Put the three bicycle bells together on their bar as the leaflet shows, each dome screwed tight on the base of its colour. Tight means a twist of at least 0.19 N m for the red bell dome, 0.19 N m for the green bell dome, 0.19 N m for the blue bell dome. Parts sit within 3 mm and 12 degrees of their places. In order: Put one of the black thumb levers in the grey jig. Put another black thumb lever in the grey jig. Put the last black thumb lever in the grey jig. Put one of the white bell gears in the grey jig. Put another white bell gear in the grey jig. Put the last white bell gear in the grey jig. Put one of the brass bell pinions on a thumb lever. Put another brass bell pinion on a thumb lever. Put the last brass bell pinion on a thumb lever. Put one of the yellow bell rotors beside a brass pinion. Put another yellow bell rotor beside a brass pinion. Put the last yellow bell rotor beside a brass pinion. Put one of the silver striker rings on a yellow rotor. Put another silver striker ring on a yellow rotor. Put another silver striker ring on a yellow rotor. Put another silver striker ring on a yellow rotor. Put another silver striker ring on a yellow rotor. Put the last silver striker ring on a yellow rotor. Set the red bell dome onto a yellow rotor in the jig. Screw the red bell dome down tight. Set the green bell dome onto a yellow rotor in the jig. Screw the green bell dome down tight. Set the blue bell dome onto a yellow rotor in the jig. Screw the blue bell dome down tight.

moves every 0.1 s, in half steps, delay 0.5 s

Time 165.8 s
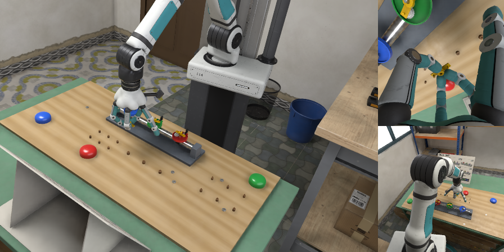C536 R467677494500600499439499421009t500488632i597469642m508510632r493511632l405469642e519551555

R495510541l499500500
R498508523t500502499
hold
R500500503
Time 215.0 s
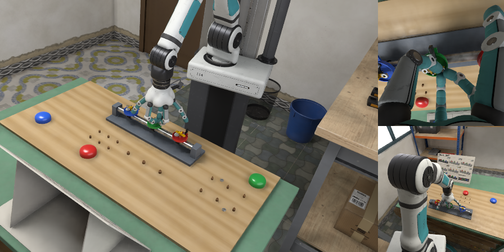C536 R491683503500600500490500400007t500490632i597469641m507510633r493510633l403469641e530546561

R500502500
hold
hold
Rt500502499i499500500m498498498r502499498l499500499
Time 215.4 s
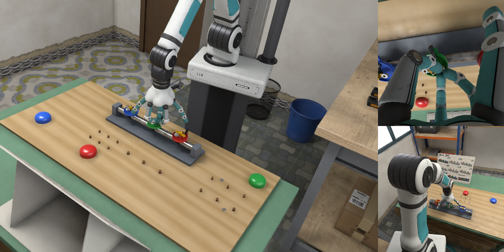C536 R491683503500600500490500400007t500490632i597469641m507510633r493510633l403468642e529546561

Rt500501499i499500500m499499499r501500499l499500500
Rt500499500i501500500m500501500r500501500l500500501
Ri501500500r499501500
Rt500498500m501501500l501500500
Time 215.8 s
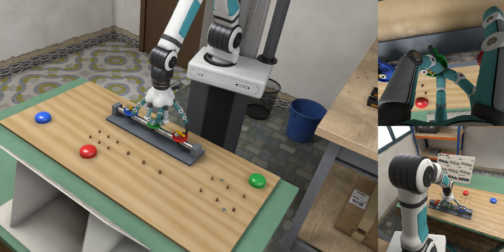C536 R491684503500600500490500400007t500490632i597469641m507510633r493510633l404468642e529546560

Rt500496500i507498495m502503500r498503500l495498496
Rt500496500i511496492m501502499r499502500l490497492
Ri512496491l487496490
Ri509497493l489497491
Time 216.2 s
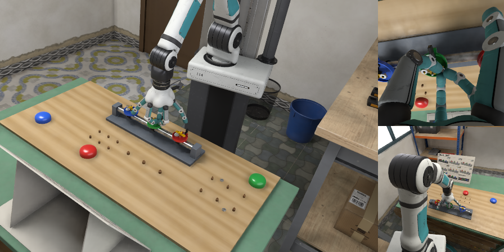C536 R491684503500600500490500400007t500490632i597469641m508510633r493510633l403468642e529546560

R500490503i506498495
R501478501500498500500l496499496
R508462494500496500500i502499498
R519454485500494500500l498499499
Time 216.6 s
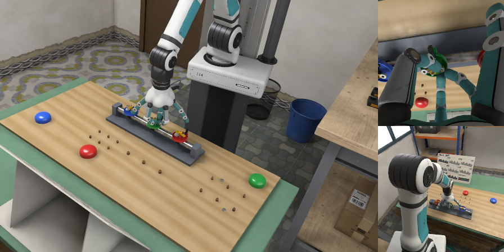C536 R491684503500600500490500400013t500486632i604466636m509512633r491512633l397467637e529546560

R535464470500490500500
R553480457500486500500
R571492440500480500500
R583496427499476499500
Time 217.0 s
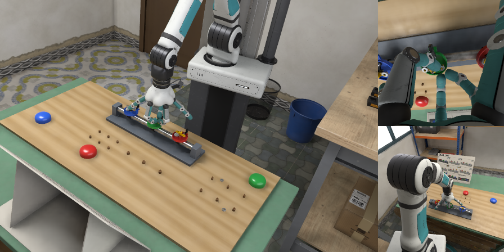C536 R491681503500600500491500400014t500485633i612464630m509512632r491512633l389464630e531545563

R591500421500474497500
R594500421499474499500
R595506419499472499500
R594514421499472499500
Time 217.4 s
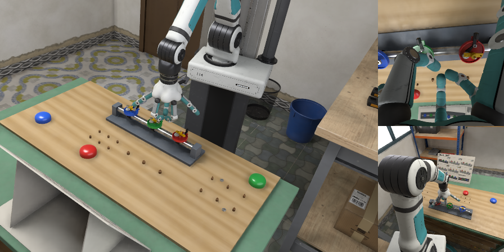C536 R500675495499600500500500400014t500485633i612463629m509512632r491512633l387463629e536544562

R591532421499474499500
R586550424499476499500
R575562436499478499500
R560564449499482499500
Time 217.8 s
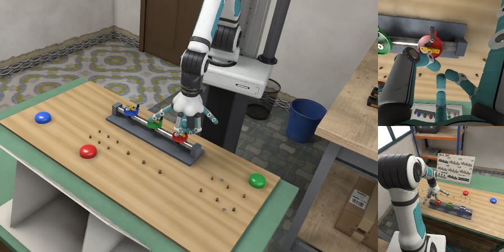C536 R520675477499600500519500402014t500485633i612463629m509512632r491512633l387463629e540547552

R539548466499488499500
R523530481499492499500
R510512492
hold
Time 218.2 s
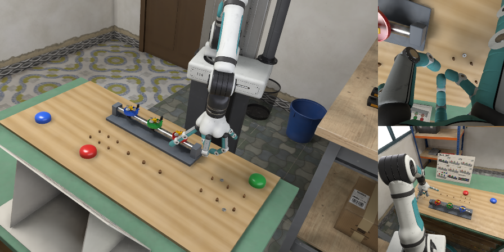C536 R539683460499600501537501407014t500485633i612463629m509512632r491512633l387463629e545556536

hold
hold
R500502503t500496500m502503500r498503500
R503506506
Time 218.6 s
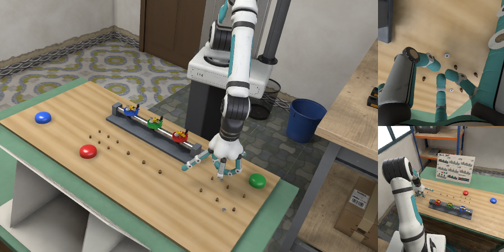C536 R547692453500600501545501411014t500485633i612463629m509512632r491512633l387463629e548562529

R509512508t500497500
R510518509
R509526508
R505528507
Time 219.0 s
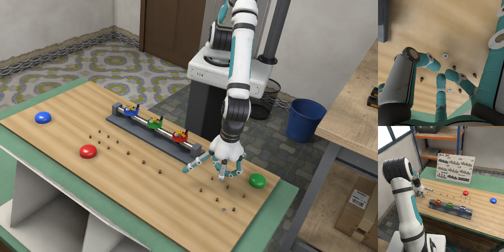C536 R547693453500600500545500411014t500485633i612463629m509512632r491512633l387463629e548562529

R503526506
R500522503
R499514501
R499508501
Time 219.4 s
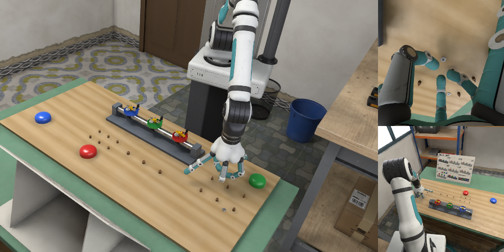C536 R549696454500600500545500411021t500481633i612463629m511515632r489515633l387463629e549563528

hold
hold
Rt500502500m499499500r501498500
Rt500505500m497496500r503496500
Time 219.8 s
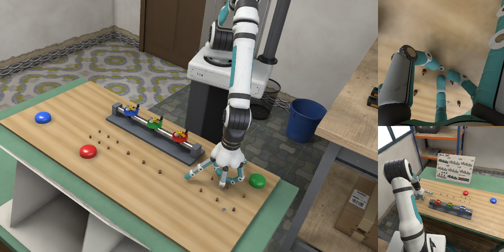C536 R550702455500600500545500411021t500481633i612463629m511515632r489515633l387463629e549565525

hold
Rt500505500m497496500r503496500
Rt500505500m497496500r503496500
Rt500505500m497496500r503496500
Rt500505500m497496500r503496500
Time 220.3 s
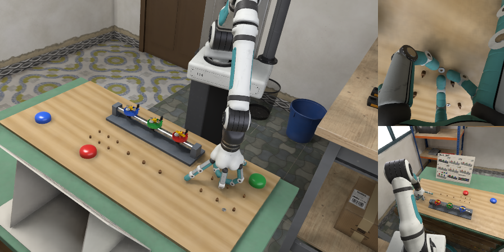C536 R550703455500600500545500411020t500482632i612463629m510515632r490515633l387463629e549566525

Rt500501499m499499499r501499499
Rt500503497i497501502m498498497r502498497l502501502
Rt500503496i494502505m498497496r502497496l506502505
Ri494502505l506502505
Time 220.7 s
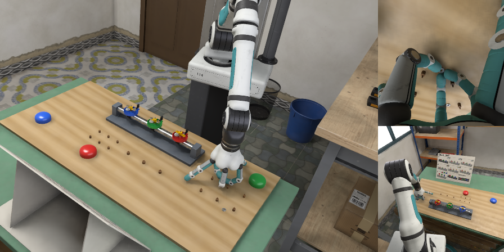C536 R550703455500600500545500411008t500489633i612463629m507510633r493510633l387463629e549566525

Rt500503498i494502505l506502505
Ri494502505m498497498l506502505
hold
Ri494502505l506502505
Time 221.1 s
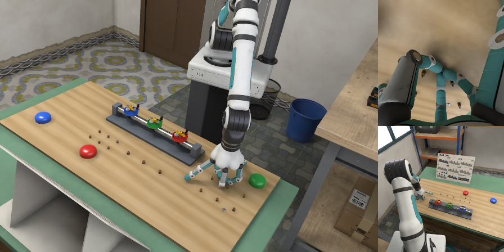C536 R550702455500600500545500411007t500490633i611464631m507510633r493510633l388464630e549566525

R499498501
R497490503499502499500
R495476506499506499500i494502505r502498498
R481452518499520499500
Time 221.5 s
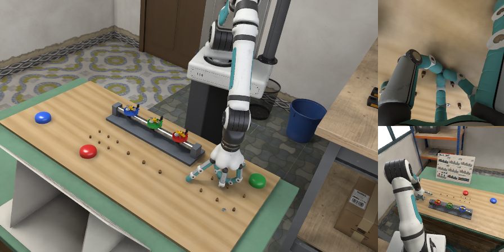C536 R550702455500600500545500411007t500490632i607465634m507509633r493509632l393465634e549566525

R465428530500536500500
R446416548500556500500i501500499
R429414563500574500500
R414430576500588500500
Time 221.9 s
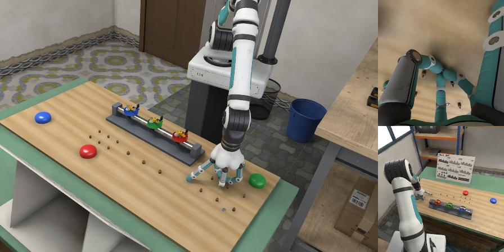C536 R550701455500600500544500410007t500490632i603467638m507509633r493509632l397467637e548564526

R405450584501598501500i498500501
R403474585503602500500
R407488581500598500500i496501502
R420498570501584501500
